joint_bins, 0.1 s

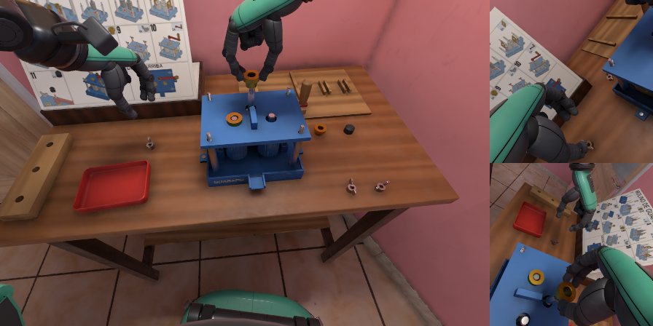R joints 115 28 -97 86 126 -59 -35, 502 40 1042, -1 4 -100, 5 100 4, 24, tips 15 27 124, 24 66 125, 6 66 125, -10 42 56, -22 42 51. L joints 111 83 -94 129 73 -66 41, 461 257 991, -1 0 -100, -99 17 0, 39, tips 15 -19 125, 24 -74 125, 6 -74 126, -10 -40 66, -21 -39 60. Torso joints 226. Base. Head 6 46. Camera 141 9 1266, 58 8 -81, 11 -99 -2

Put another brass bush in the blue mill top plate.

127 128 128 127 128 128 127 25 128 128 128 128 128 128 128 128 128 128 128 128 128 128 128 128 128 128 128 128 128 128 105 128 128 128 128 128 128 128 128 128 128 128 128 128 128 128 128 128 128 128 128 128
